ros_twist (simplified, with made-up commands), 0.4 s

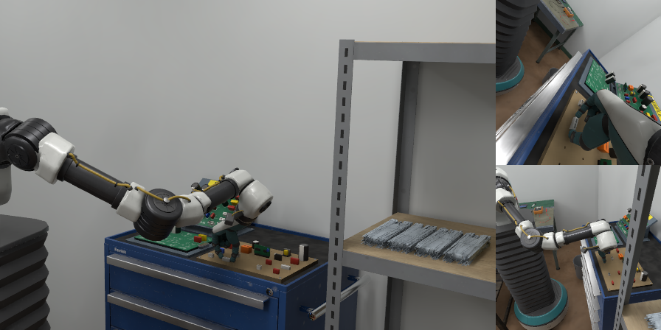R 430 -516 16, 17 -2 -98, 27 96 3, 15, tips 14 26 124, 15 67 125, 6 43 74, -10 40 66, -22 39 59. Base. Camera -1174 -1110 590, 93 31 -18, 32 -95 3

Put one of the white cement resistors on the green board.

twist: {linear: {x: 0.000, y: 0.000, z: 0.000}, angular: {x: 0.00, y: 0.00, z: 0.00}}
gripper: {position: 0.000}
thumb: {thumb_x: 0.001, thumb_y: 0.013, thumb_z: -0.004}
index: {index_x: 0.002, index_y: -0.013, index_z: -0.004}
middle: {middle_x: 0.000, middle_y: -0.001, middle_z: -0.005}
ring: {ring_x: 0.000, ring_y: 0.001, ring_z: -0.006}
little: {little_x: 0.002, little_y: 0.000, little_z: -0.005}
cmd_vel: {linear: {x: 0.000, y: 0.000}, angular: {z: 0.000}}
